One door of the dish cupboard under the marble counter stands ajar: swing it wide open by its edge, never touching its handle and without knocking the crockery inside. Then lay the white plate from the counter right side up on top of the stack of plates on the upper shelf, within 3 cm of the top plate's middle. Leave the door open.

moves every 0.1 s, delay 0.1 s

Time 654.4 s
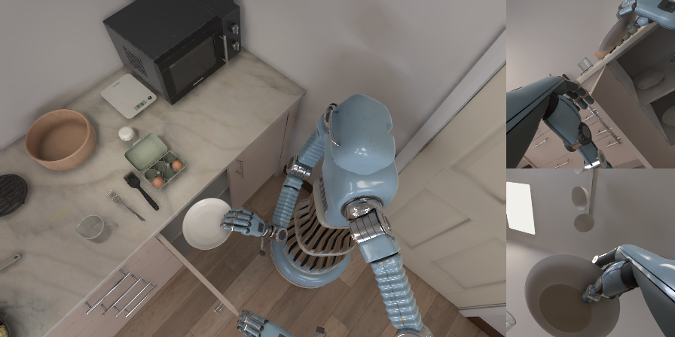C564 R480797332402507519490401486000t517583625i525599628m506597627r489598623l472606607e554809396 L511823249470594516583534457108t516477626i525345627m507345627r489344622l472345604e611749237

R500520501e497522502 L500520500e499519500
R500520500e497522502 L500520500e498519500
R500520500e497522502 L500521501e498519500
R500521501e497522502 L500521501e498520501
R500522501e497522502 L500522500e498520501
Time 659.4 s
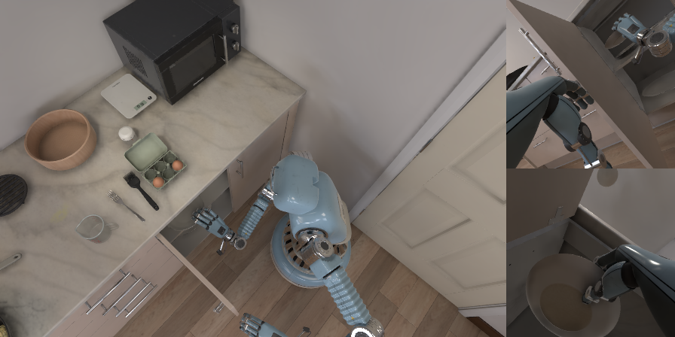C564 R435871366421519559477403501000t516582626i525598628m506596628r489597622l472605606e523881399 L511895249470594516583534457108t516477626i525345627m507345627r489344622l472345604e603813241

R457500530499506499500
R457500530499506499500
R459500528499506499500
R464501525499505498500
R469504521498504498500
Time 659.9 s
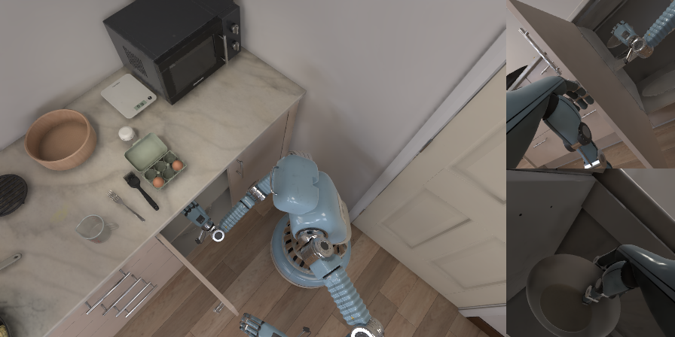C564 R412871383430523567474404506000t516582626i525598627m506596628r489597622l472605606e509873396 L511895249470594516583534457108t516477626i525345627m507345627r489344622l472345604e603813241

R475508517496502497500
R480511513495501496500
R487513509494501497500
R494513504494501497500
R499512501494501497500
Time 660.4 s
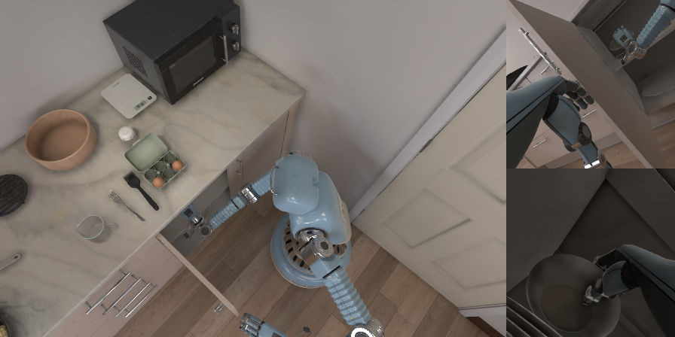C564 R401878391434533568469406515000t516582625i525598627m506596628r489597622l472605606e502867390 L511895249470594516583534457108t516477626i525345627m507345627r489344622l472345604e603813241

R501510501494501498500
R501508500495500499500
R501507499496500499500
R500504500498500499500
hold
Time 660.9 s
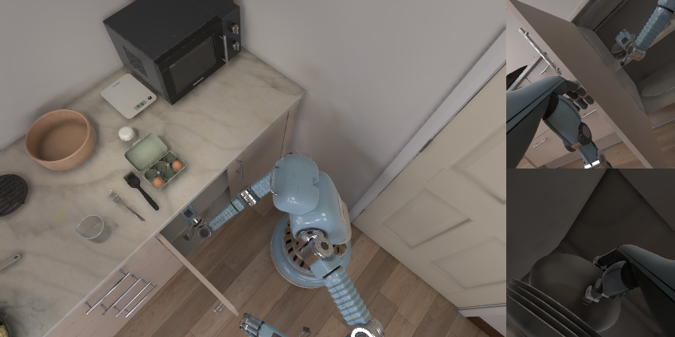C564 R401884391436542565465409525000t516582626i524597627m506596628r489597622l473604606e502867388 L511895249470594516583534457108t516477626i525345627m507345627r489344622l472345604e603813241

hold
hold
Rt500507498i499494498m500499500r500499500
Rt500501500i500500501m500499500r500499500l501500500
Rt500498500i500502500m500502500r500502500l500502500
Rt500497501i500504500m500505500r500505500l500505500
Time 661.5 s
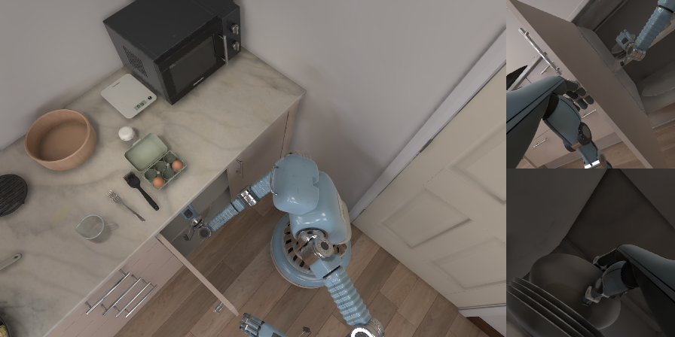C564 R401884391436542564465409524001t516580626i525598627m506597628r489597623l473604606e502867388 L511895249470594516583534457108t516477626i525345627m507345627r489344622l472345604e603813241

Rt501498499i500508499m500509499r500506500l499507500
Rt501495499i500506500m500507500r500507500
Rt501493499l500502500
Rt500493499m500501500l500499500
R503499499499500500500t500496499
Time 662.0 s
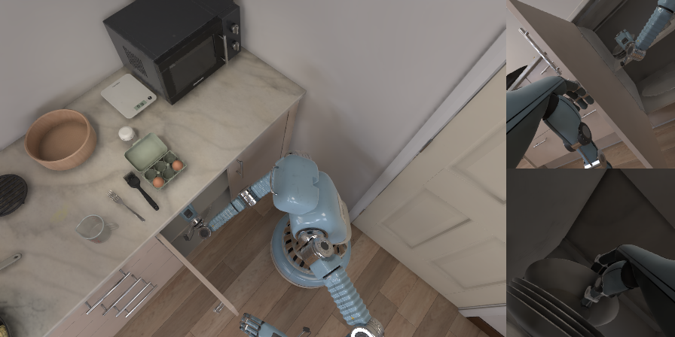C564 R401884391436542565465409524016t516572627i524605627m506605628r489606622l472610606e502867388 L511895249470594516583534457108t516477626i525345627m507345627r489344622l472345604e603813241

R508498496497500500500t500497498
R512497494495500500500
R514497493495500500500t500501499
R513502494495500500500t500503499
R509509495495500499500t500505499
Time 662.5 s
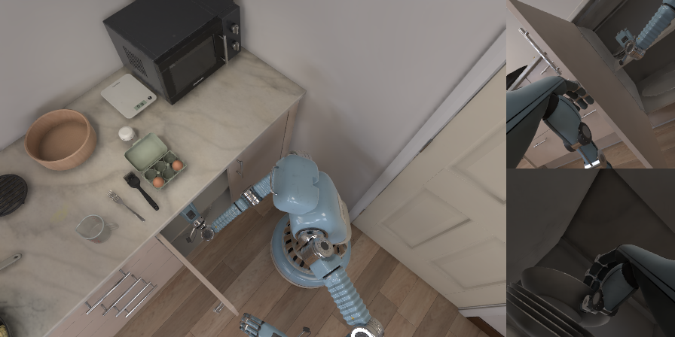C564 R406883388436546562465411530021t516567626i524605627m506605627r489606622l472609606e507871390 L511895249470594516583534457108t516477626i525345627m507345627r489344622l472345604e603813241

R507512496496500498500t501506499 L500499500
R508511496498500497500t501506500
R509507495498500497500
R511503493498500498500t500503501
R513501492498501498500
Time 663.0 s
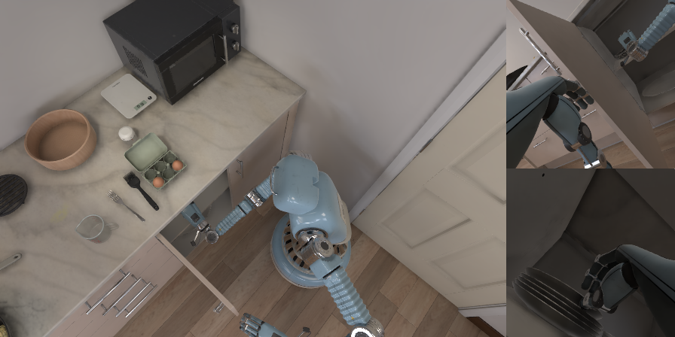C564 R411889385438553558461415536015t517573625i524605627m506605627r489606622l472609606e512874389 L511895249470594516583534457108t516477626i525345627m507345627r489344622l472345604e603813241

R513501492498500498500t500500501
R513501492497500497500t500499500
R514499492496500496500
R518494489495500494500
R524488486493500492500e516509504
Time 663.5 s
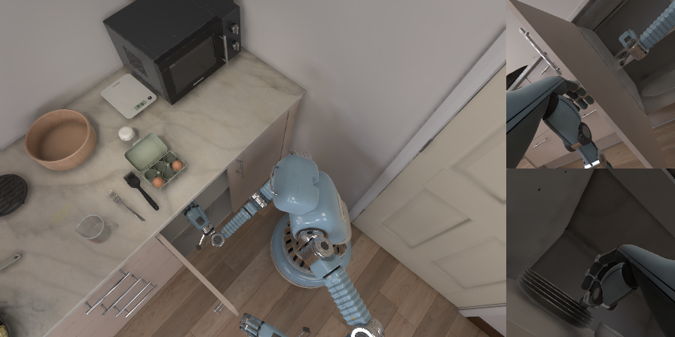C564 R419889380442560555456420541015t517573626i524605627m506605627r489606622l472609606e519878389 L511895249470594516583534457108t516477626i525345627m507345627r489344622l472345604e603813241

R531481483491500491500t499494503i500512500m500512500r500512500l500511500e513507506
R536476481490500490500t500482502i500524500m500521500r500519501l500521500e511505503
R535476481491499489500t500471502i500533501m500530501r500530501l500533500e505502500
R530479483492499490500t500467500i500532500m500536500r500530502l499538495e501500497
R522484488494500493500t500468499i500527500m500525499r500529500l500524497e497499496
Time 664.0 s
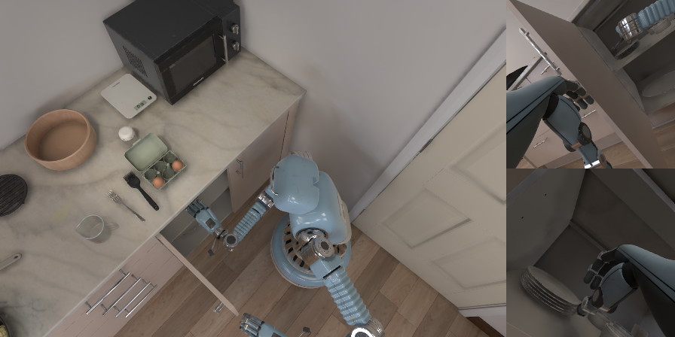C564 R437879369454578542442438553063t516552629i525633628m506630628r489630624l472637607e524881390 L511895249470594516583534457108t516477626i525345627m507345627r489344622l472345604e603813241

R515490492497501496500t500478498i500517499m500519498r500520498l500511496e495498497
R508494496499500498500t500487498l501500501e495498499
R503497499499500499500t500496499m500505500
Rt500497499
Rt500498499l500501500
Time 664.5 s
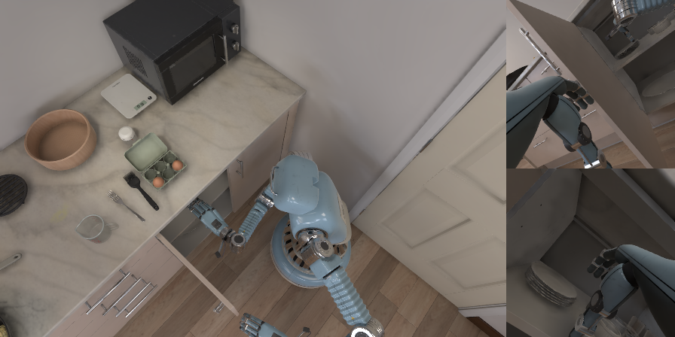C564 R443875366459583537439444556107t516525627i525655628m507655627r489656623l472655604e523880389 L511895249470594516583534457108t516477626i525345627m507345627r489344622l472345604e603813241

Rt500498499
hold
hold
hold
hold
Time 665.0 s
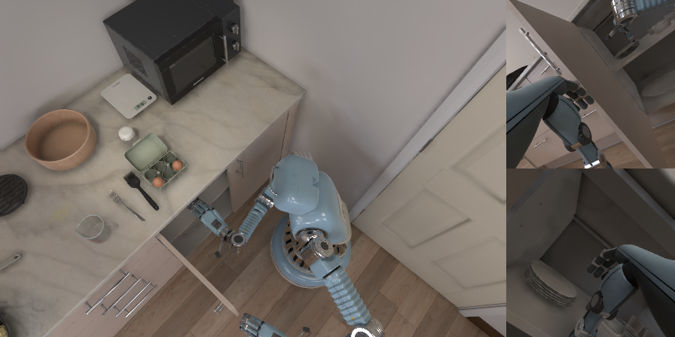C564 R443875366459583538439444556107t516523626i525655628m507655627r489656623l472655604e523880389 L511895249470594516583534457108t516477626i525345627m507345627r489344622l472345604e603813241

R500500500
hold
hold
hold
hold
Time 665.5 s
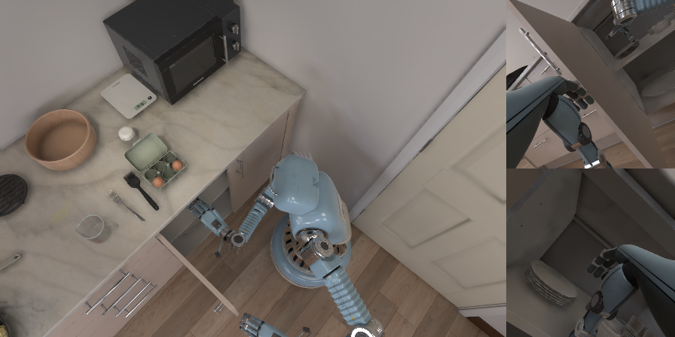C564 R443875366459583538439444556107t516523626i525655628m507655627r489656623l472655604e523880389 L511895249470594516583534457108t516477626i525345627m507345627r489344622l472345604e603813241

done
